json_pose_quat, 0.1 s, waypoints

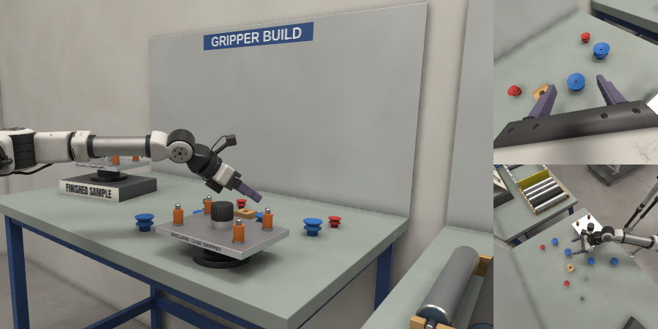R 946 -83 101, 72 -38 -58, -47 -88 0, 76. Base. Camera 167 -689 335, 77 61 -16, 62 -78 2
{"arm": {"position": [0.946, -0.083, 0.101], "rotation": [0.110, 0.864, -0.213, 0.443], "gripper": 0.076}, "base": [0.000, 0.000, 0.000]}

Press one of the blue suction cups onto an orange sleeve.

{"arm": {"position": [0.959, -0.085, 0.088], "rotation": [0.109, 0.863, -0.211, 0.446]}}
